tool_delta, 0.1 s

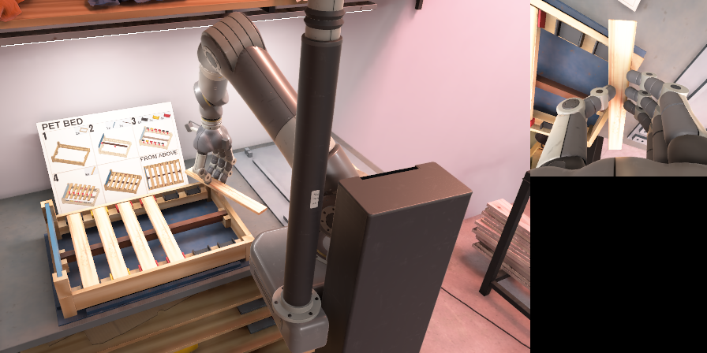R -141 789 1222, -3 100 1, 64 1 77, 15, tips 0 -17 175, 30 21 178, 0 21 178, -30 21 178. Base. Camera 919, 2 54 84, 100 -3 0

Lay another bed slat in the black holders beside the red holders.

R502454497499500519485t500507497i500496499m500496499r500496499 B500500500
